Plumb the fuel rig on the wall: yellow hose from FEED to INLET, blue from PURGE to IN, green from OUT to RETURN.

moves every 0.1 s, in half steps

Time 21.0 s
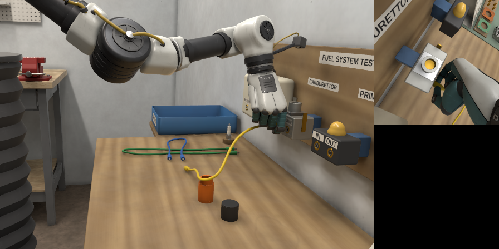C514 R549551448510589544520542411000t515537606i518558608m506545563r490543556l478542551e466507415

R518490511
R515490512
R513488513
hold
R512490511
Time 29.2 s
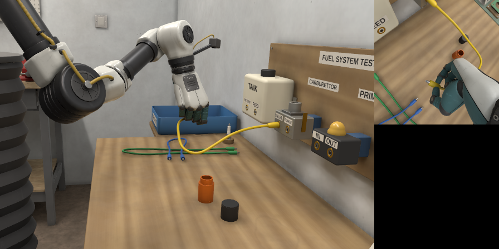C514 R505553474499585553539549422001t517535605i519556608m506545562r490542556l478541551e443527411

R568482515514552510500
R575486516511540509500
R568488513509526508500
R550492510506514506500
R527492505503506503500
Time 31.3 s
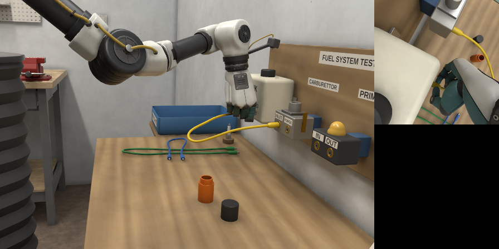C514 R538551480509580559515558420001t517535605i519556608m506545562r490542556l478541551e460511432

R506494504
R506492504
R506492504
hold
hold
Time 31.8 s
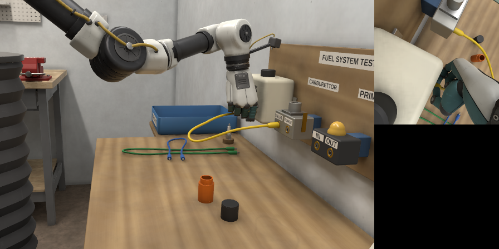C514 R539551481509580559515558420001t516535605i518557608m506545562r490542556l478541551e460510433

hold
R508492504
R511490507t504521487i505478484r500501500
R517488511t504522486i505477482
R520488514t505524485i506476481
R524486515i506475481
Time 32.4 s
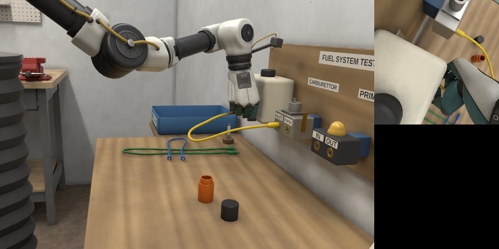C514 R540551481509580559514557419000t514536605i519557608m506545562r490543556l478541551e461508436

R525484517
R520486516t507523484
hold
hold
hold
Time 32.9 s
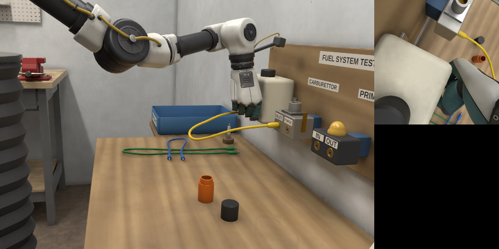C514 R542550482509581559514557419000t513538605i518558609m506545562r490543556l478541551e462506438

R501494504t504513493i503484491
R490500495t500501499i500498499
R483502493t500498500i500501500
R479502495t499496500i499504500
R472496493t500492501i499508499m500499502r500499502l500499501
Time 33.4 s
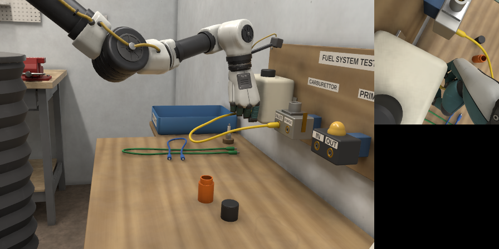C514 R540551481510580559515558420005t513534605i518561609m506545562r490543556l478541551e461509433

R471490489t502491502i499508499m500498507l500499503
R479488488500494500500t503495501i499505499m500499508r500498506l501497504
R486490490501486502500t503500500i500501500m500499507r500499504l501499505
R490490489503474501500i500499500m500500505
R488488483502462499500t501501500r500500502l500500502
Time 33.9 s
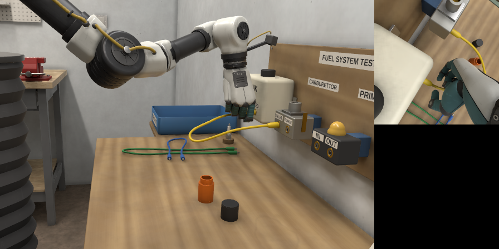C514 R536549478502580560524558422012t516528606i517566608m506543572r490541562l479539557e460512427

R483486474502452499500t501500500m500500502r500500502l500500502
R480486473502444499500r500500502
R478486472501440497500m500500501r500500502l500500502
R478488474501440496500r500500502
R477488476501440496500
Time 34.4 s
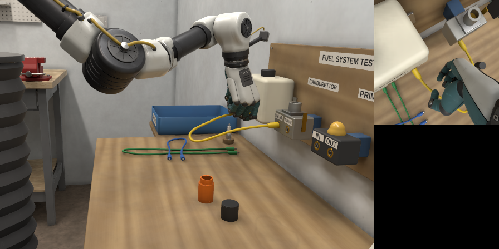C514 R530547472476580556558558443012t517528606i517566608m506543574r490541565l478539559e462511413

R478490478502440495500r500499501
R478492478502440495500
R479494476502442493500
R479494476502442493500
R478494478502442493500
